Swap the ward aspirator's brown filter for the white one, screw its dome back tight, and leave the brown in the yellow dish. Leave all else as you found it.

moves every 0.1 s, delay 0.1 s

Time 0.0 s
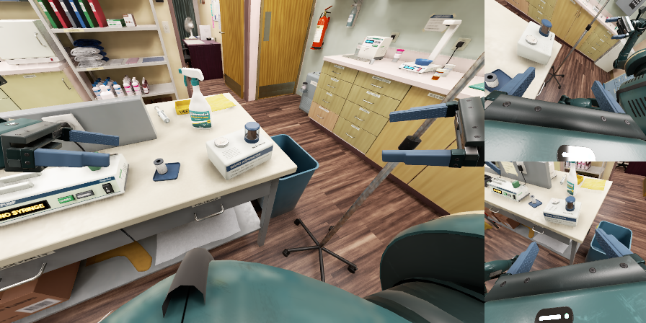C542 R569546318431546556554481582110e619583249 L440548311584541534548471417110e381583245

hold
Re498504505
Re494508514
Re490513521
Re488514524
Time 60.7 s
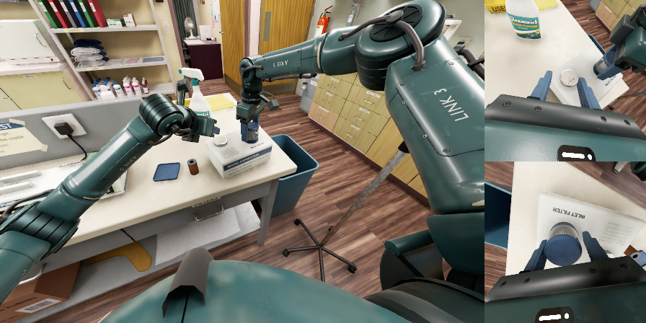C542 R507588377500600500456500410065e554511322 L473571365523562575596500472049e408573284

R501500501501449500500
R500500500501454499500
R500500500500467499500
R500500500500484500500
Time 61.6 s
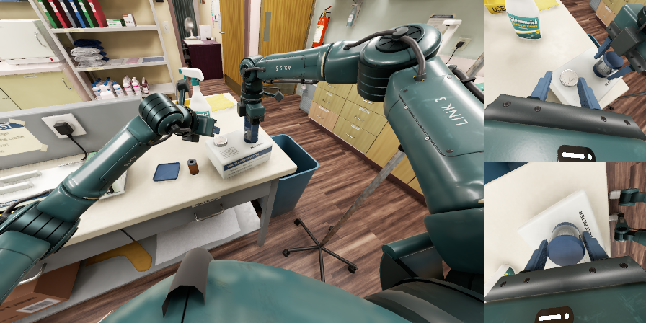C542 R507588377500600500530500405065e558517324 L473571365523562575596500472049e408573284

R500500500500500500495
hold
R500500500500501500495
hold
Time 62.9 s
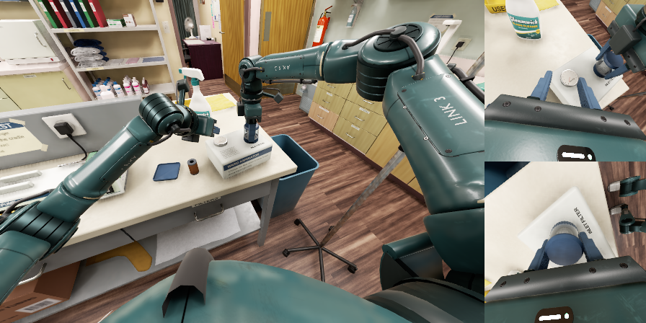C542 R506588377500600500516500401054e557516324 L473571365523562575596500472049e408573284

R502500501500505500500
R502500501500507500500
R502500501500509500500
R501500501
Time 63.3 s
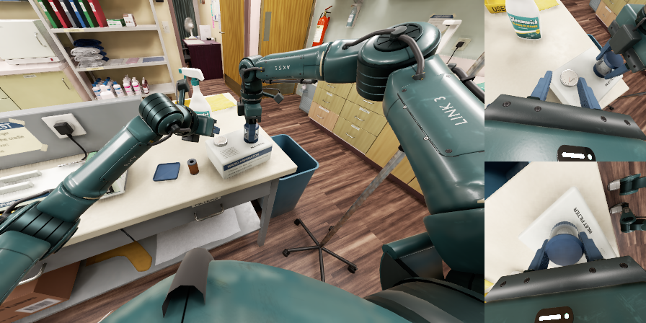C542 R507588377500600499512499401055e557516323 L473571365523562575596500472049e408573284

hold
hold
R500500501500503500492
R500500501500504500500
R500500501500510500500
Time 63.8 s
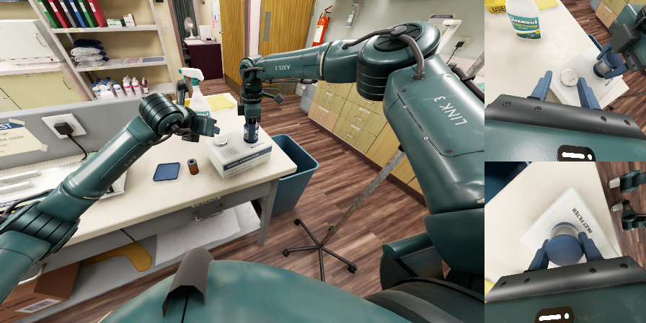C542 R507588377500600499509499400054e557516323 L473571365523562575596500472049e408573284

R500500501500517500500
R500500501500519500500
R498500501500515501500
R497500501500510501500
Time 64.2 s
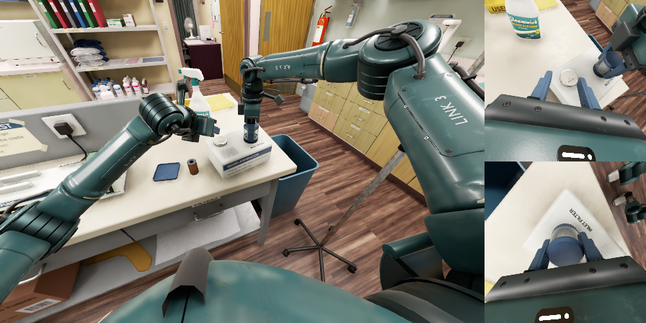C542 R507588377500600500495500400054e557516323 L473571365522562575596500472049e408573285

hold
R498500501500506500500
hold
hold
R498500501500503500526
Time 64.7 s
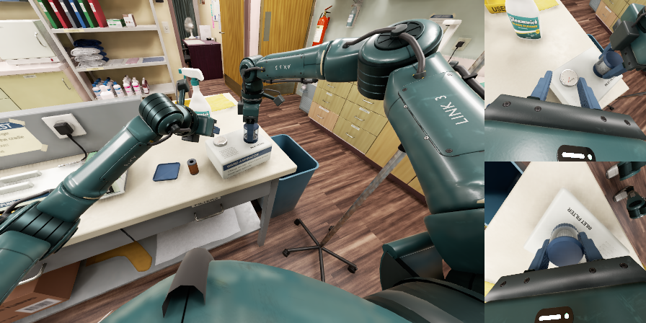C542 R507588377500600500491500400053e557515323 L473571365522562575596500472049e408573284

R498498501500501500500
R499487499500500500500
R500472498
R501457497
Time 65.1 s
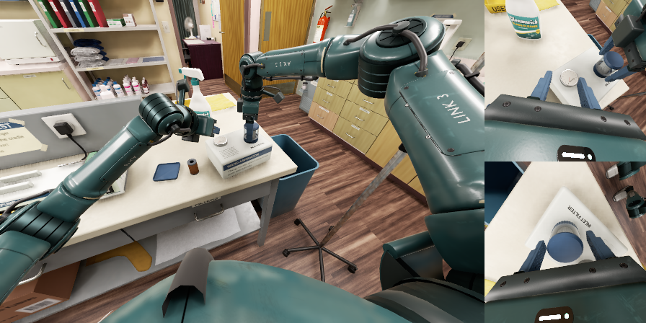C542 R507584377500600500491500400080e557515323 L473571365523562575596500472049e408573284

R502452496501498500508
R504462495506486502500
R506477493512474503500 L499501498500499500512
R507485492516467502500 L494504491500498500500
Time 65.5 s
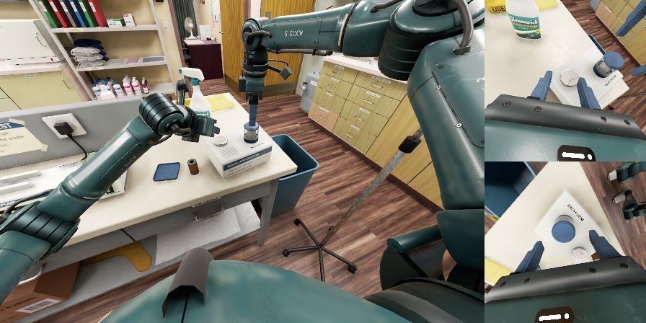C542 R508568376498600505503505400088e560507320 L473571365523562575596500472049e409573284

R507487491518465501500 L486508483500496500500
R507488490518465499500 L477512474500493500500
R508488490519466497500 L473515467500492500500
R508488490520467495500e533495482 L471517463500492500500
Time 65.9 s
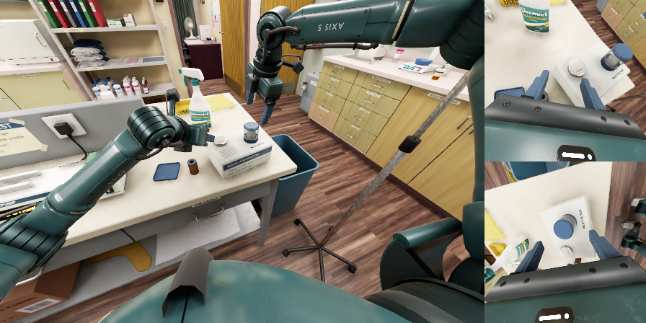C542 R511562372489596527550529418088e576502313 L466575357517562577598500478061e404576280

R508487490521468494500e532496482 L471518464500492500500
R508488490521469492500e530499482 L475519472500492500500e483514471
R509487490522470490500 L482521481500494500500
R509487490522472488500 L490525493
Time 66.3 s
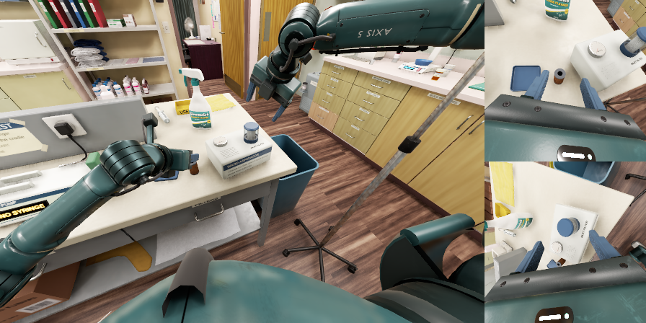C542 R514557367479586547582541461088e590501306 L456583344509561579599500489061e394582267

R509486490523473487500 L497524502
R508487490524474485500 L500516504
R508487489525475484500
R508487489524478483500e522515488
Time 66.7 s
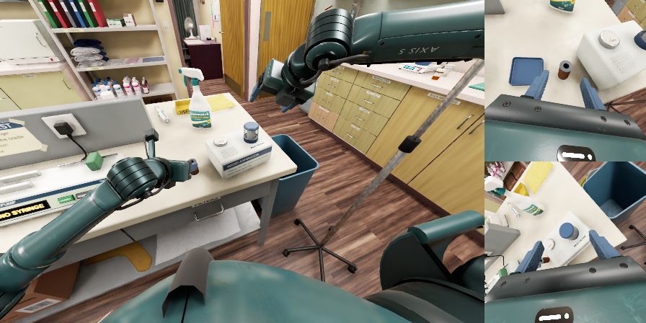C542 R517551363472571565595529510088e601503299 L454590344508561579600500490061e393586262

R508488491522482484500
R506491494516487488500
R503494496511492492500
R501497498505496496500
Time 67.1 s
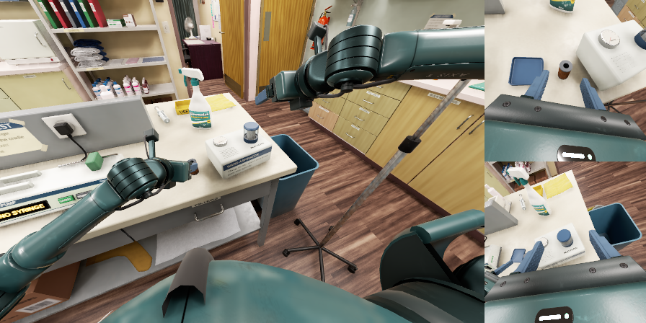C542 R520547359467557575592504538088e609509294 L454590344508562578600500490061e393586262

hold
R500500500
hold
L500501502
L501508510
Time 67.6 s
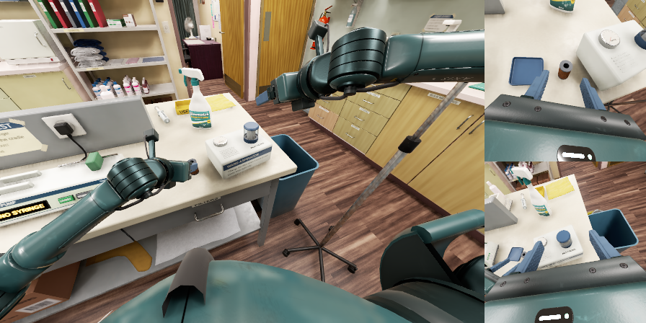C542 R520546359467556576592500540088e610509293 L454590344508562578600500490061e393586262

L502516520
L504523528
L504525531
L504523528
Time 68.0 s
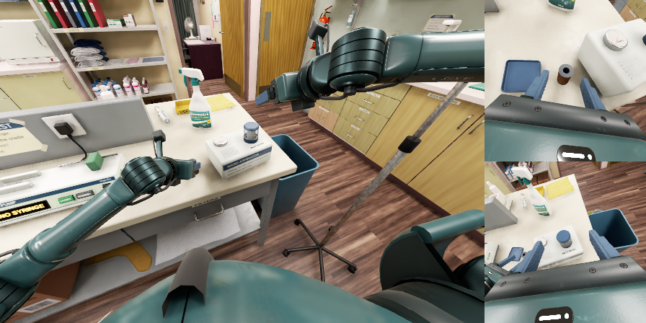C542 R520547359467556576592501540088e610509293 L455596351508562578600500491061e396587264

L503518523
L501510513
L500504505
hold
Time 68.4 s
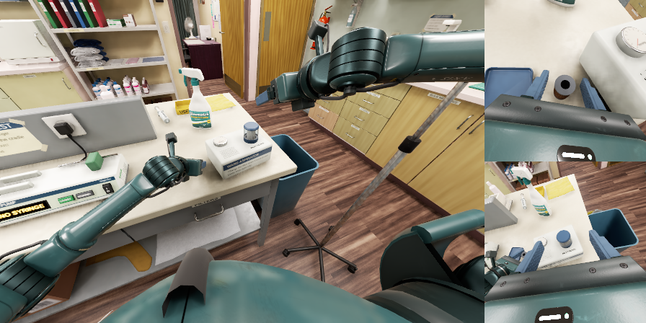C542 R520547359467556576592501540088e610509293 L456604360508562578600500491061e401589266

L500500500500500501494
hold
L500500500500500500494
L500500499500500500494
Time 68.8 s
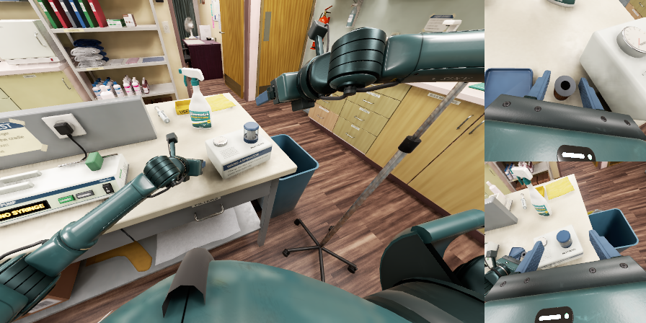C542 R520547359467556576592501540088e610509293 L456604361507561579600500491055e401589267

L500500499500500500494
L500500500500500500494
L500500500500500500494
L500500500500500500494
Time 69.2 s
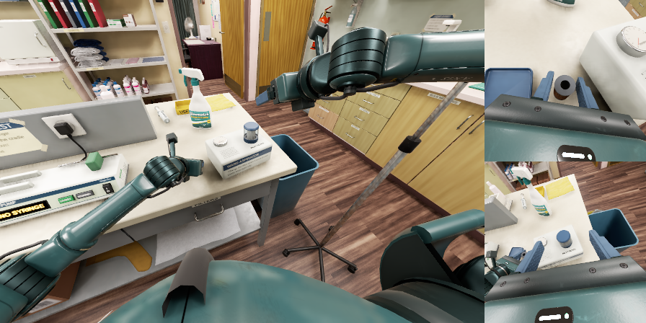C542 R520547359467556576592501540088e610509293 L456604360507561579600500490043e401589267

L500500500500500500494
L500500500500500500494
L500500500500500500494
hold
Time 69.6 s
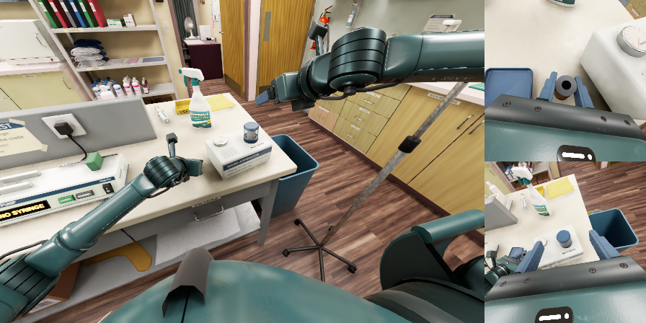C542 R520547359467556576592501540088e610509293 L456604360507561579600500490032e401589267

L500498500
L499485500500499500494
L499469500500497500500
L497455499501496500500
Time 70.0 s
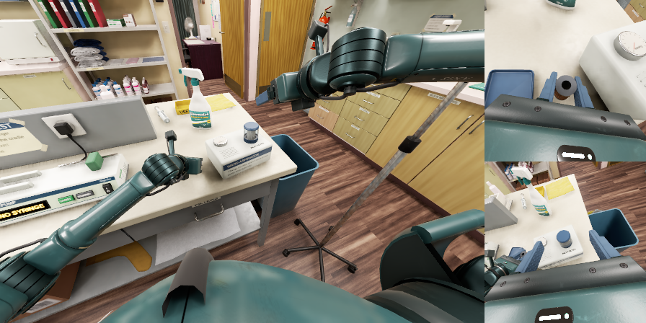C542 R520547359467556576592501540088e610509293 L456600360506561579600500492031e401588267

L494448496501496499500
L487446490501496499500
L481449484501496500500
L476452480502496500500
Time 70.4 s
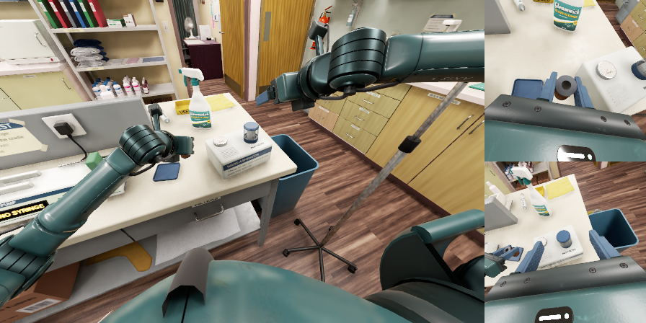C542 R520547359467556576592501540088e610509293 L452579357502560580600500497031e399581273

L473453478501496500500
L472455477501496500500
L472455477501496500500
L473456477501496500500e478469495
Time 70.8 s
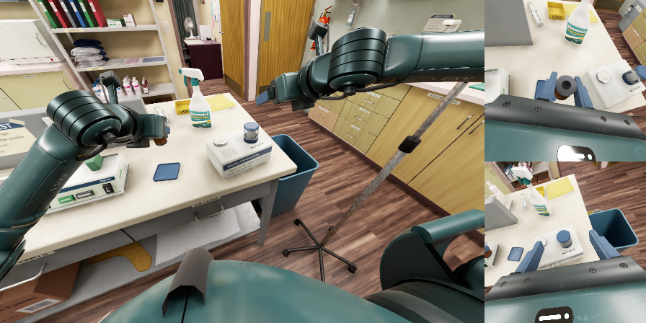C542 R520547359467556576592501540088e610509293 L441560348498559581600500503031e393573272

L474457479501496500500e476464493
L479466483501497500500e482471493
L486476488500498500500e489480495
L493489494e493488496
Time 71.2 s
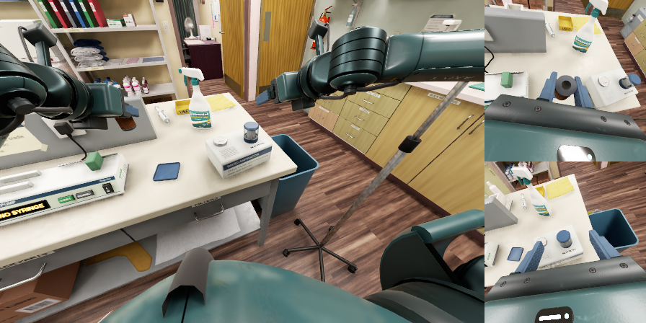C542 R520546359467556576592501540088e610509293 L432544340494557582600500507031e384561270

L497496498
hold
L500500501
hold
R500495500e500494499 L500495500e500496500
R500488500e500487499 L500488500e500488500
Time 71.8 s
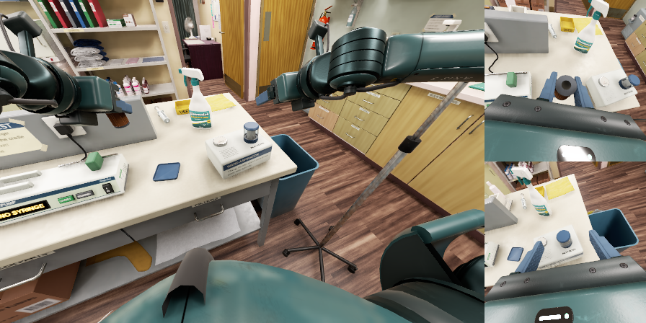C542 R520546359467556576592501540088e610509293 L430542339493558581600500508031e382558269

R500479500e500481499 L500479500e500481501
R501474500e500479499 L500474500e501477503
R501476500e500479500 L500476500e501478501
R500478500e500478500 L500478500e500478500
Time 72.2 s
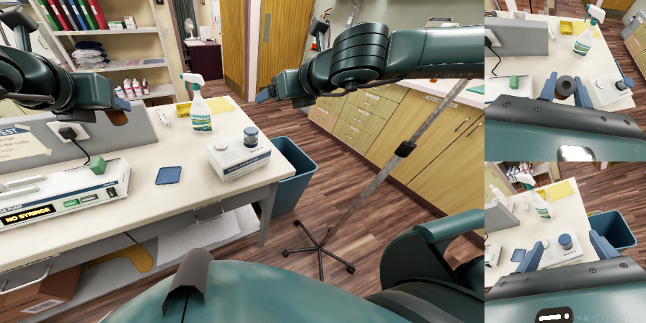C542 R520545359467556576592501540088e610508293 L430540339494558581600500508031e383557269

R500480500e500478501 L500480500e500479499
R500478500e500478500 L500479500e500478499
R500481500e500479501 L501481500e499480498
R500488500e500483501 L500488500e499485497
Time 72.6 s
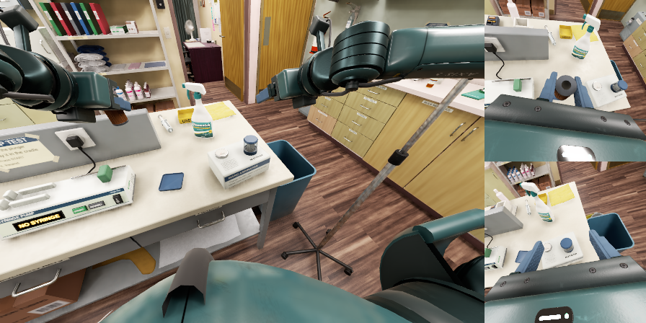C542 R520545359467556576592501540088e610509293 L430540339494558581600500508031e383557269

L500496500
hold
hold
hold
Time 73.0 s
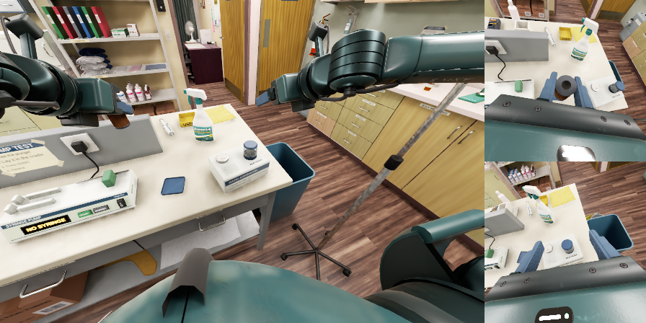C542 R520547359467556576592501540088e610509293 L430542339494558581600500508031e382558268

hold
B500500499
B501501494
B503502485
B505503476
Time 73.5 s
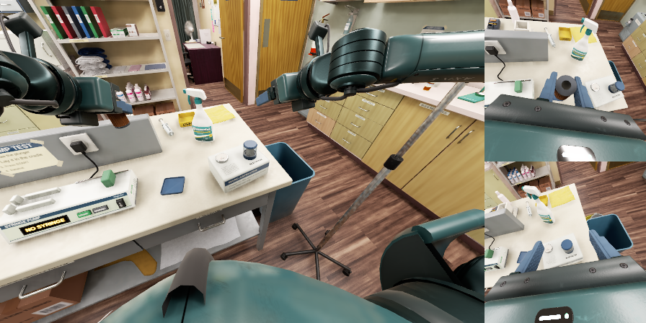C542 R520547359467556576592501540088e610509293 L430542339494558581600500508031e383558269

B506504468
B508505461
B509506453
B511506446
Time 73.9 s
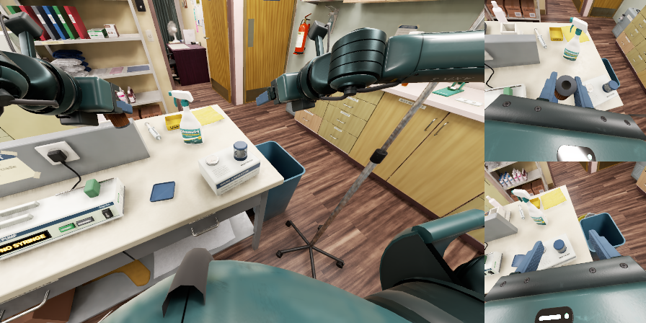C542 R520547359467556576592501540088e610509293 L430542339494558581600500508031e382558269

B512507439
B513508433
B514509428
B515509424
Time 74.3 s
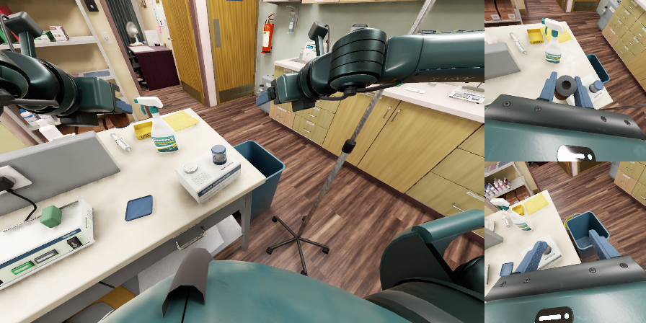C542 R520547359466556576592501540088e610509293 L430542339493558581600500508031e382558269

B515509421
B516509417
B517509415
B517510414
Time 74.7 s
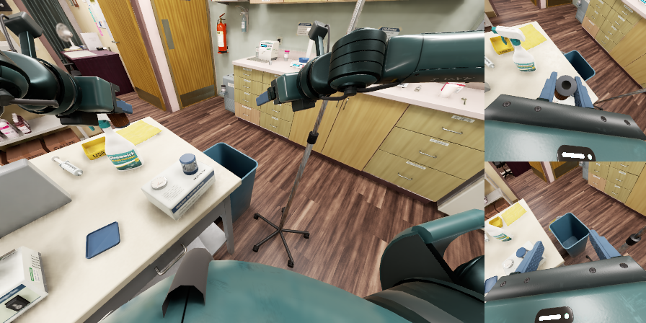C542 R520547359466556576592501540088e610509293 L430542339493558581600500508031e383558269

B517510413
L500500499501500500500 B517510414
B517510414
B516510417
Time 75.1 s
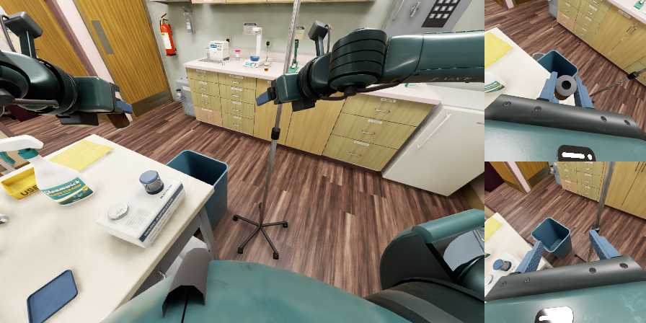C542 R520547359466556576592501540088e610509293 L430542339493557582600500508031e383558269

B516509420
L500499500 B515509423
B514508428
B513508433
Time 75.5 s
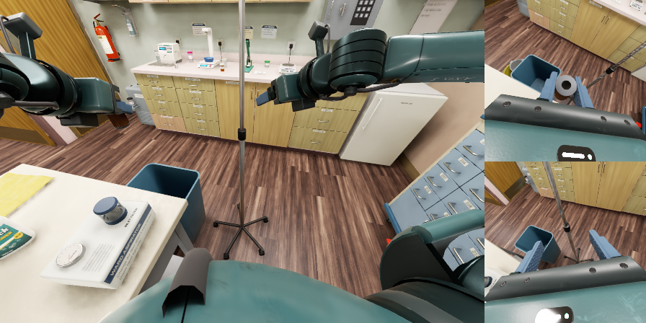C542 R520547359466556576592501540088e610509293 L430542339493557582600500508031e382558268

B512507439
B511507445
B509506452
B508505460
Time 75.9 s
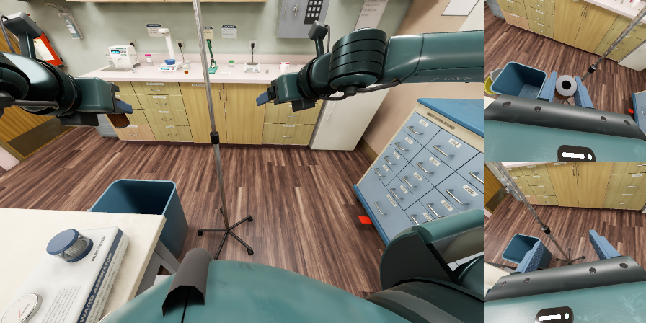C542 R520547359466556576592501540088e610509293 L430542339493557582600500508031e382558268

B506504468
B505503476
B503502484
B502501492
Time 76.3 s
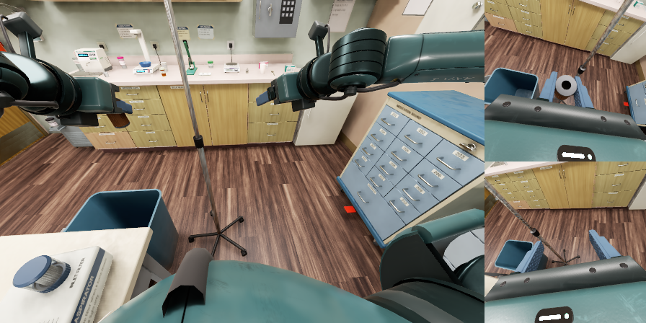C542 R520547359466556576592501540088e610509293 L430542339493557582600500508031e382558268

hold
hold
L491499495500498500500
L479498490500494500500
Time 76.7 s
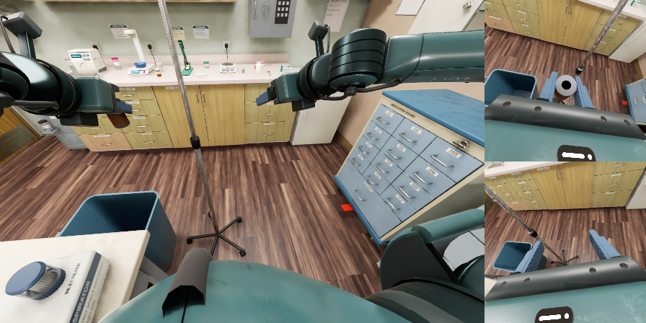C542 R520547359467556576592501540088e610509293 L430542339493557582600500508031e382558268

L463496482500490500500e481490474
L451495476499487500500e474484462
L443493471499485500500e474484455
L441493469500484500500
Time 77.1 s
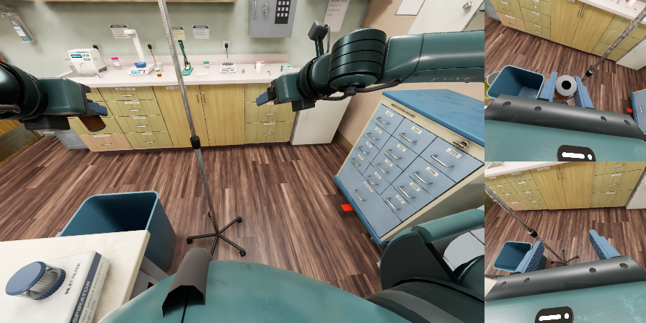C542 R520547359466556576592501540088e610509293 L417541332483557580598500521031e375555258

L440493469500483500500
L439494469499483500500
L439494469499483500500
L440494468499483500500
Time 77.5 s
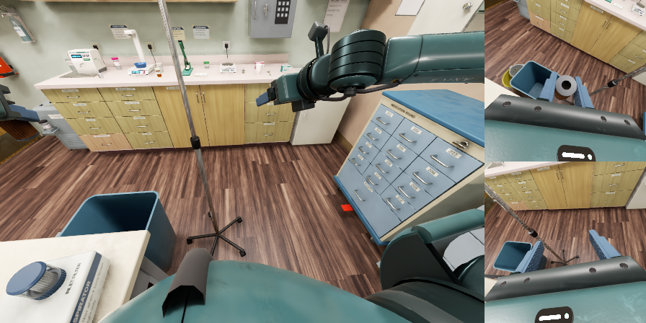C542 R520547359466556576592501540088e610509293 L392538320465558574590500543031e367551238

L441493467500483500500
L442494465500483500500
L444495462500483500500
L446496458499483500500e513464441
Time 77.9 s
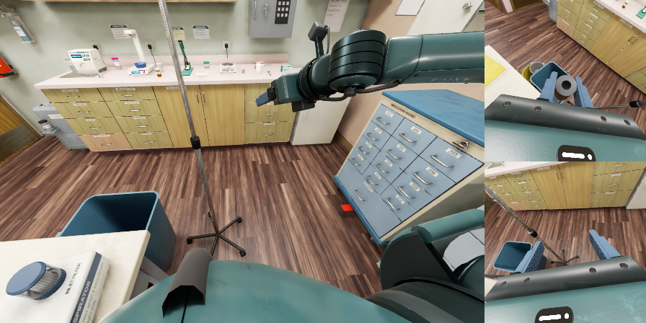C542 R520547359466556576592501540088e610509293 L367535306449558563577500563031e365542215

L450497454499483500500
L452498451500483500500
L456500448499484500500
L460502446499486500500
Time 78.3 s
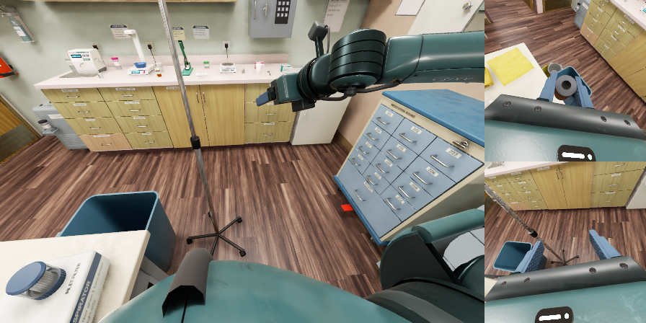C542 R520547359466556576592501540088e610509293 L346534288435559548560500580031e373527191

L464503443499487500500
L468504441500488500500
L472505440500488500500e530498466
L475507438499488499500e529502469
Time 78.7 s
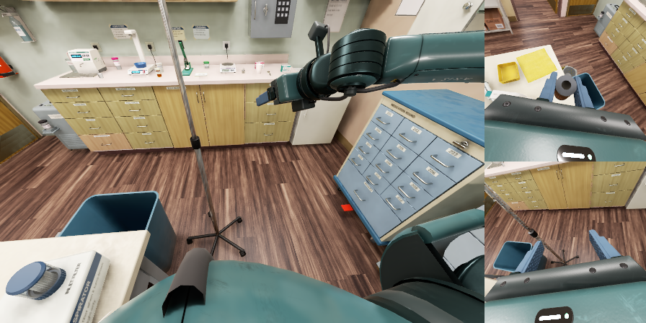C542 R520547359466556576592501540088e610509293 L331535264427559535543500590031e385521174

L478507438499488499500
L480507437499488500500
L480507437500488500500e526510478
L480508437500488500500e520521481
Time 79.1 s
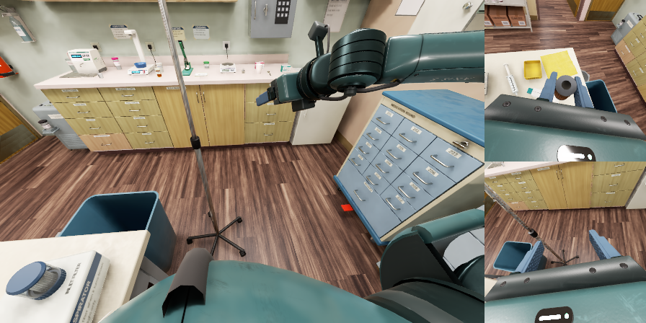C542 R520547359467556576592501540088e610509293 L321538239423560522527500596031e397522162

L480511438499488499500e513531485
L480516441499489499500e512528488
L481525450e513522490
L483532459499500499500e516516490
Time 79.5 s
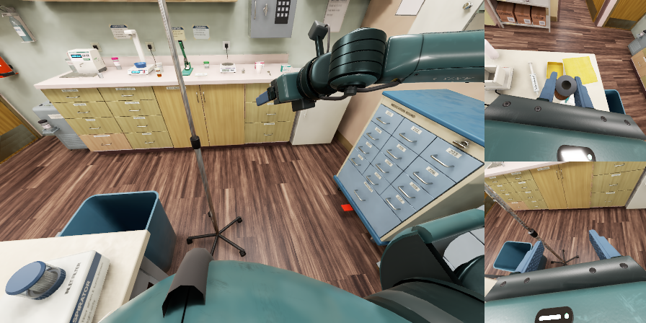C542 R520547359466556576592501540088e610509293 L313543213421560509511500599031e404532156

L486531470e512513493
L490525480500502499500e507511496
L495513490e503508498
hold
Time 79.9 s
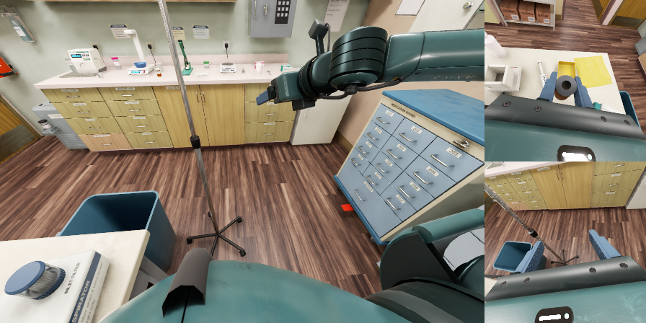C542 R520546359467556576592501540088e610509293 L307554200421561509512500599031e409538153

hold
hold
hold
hold
hold
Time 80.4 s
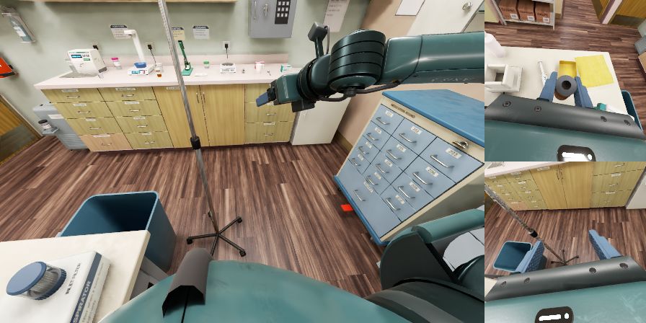C542 R520547359467556576592501540088e610509293 L306556199422561510512500599031e409540152

L499499501
hold
hold
hold
L489506504500503500500
